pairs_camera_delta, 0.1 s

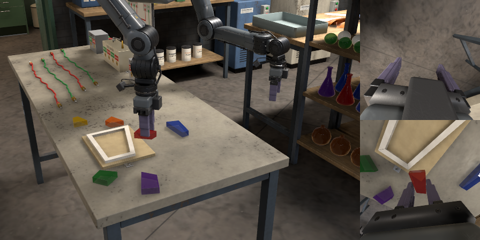R -103 31 1299, 0 91 42, 28 -41 87, 32. L 408 -113 1781, 1 90 43, -36 40 -84, 94. Base. Camera 674, -1 -90 -43

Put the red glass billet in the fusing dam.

R: position x=-50 y=-18 z=+27 rotation rx=+0.3 ry=-14.0 rz=-6.8 grip=-32 | L: position x=-1 y=+0 z=+0 | base forward=+0 left=+0 turn_left=+0.0
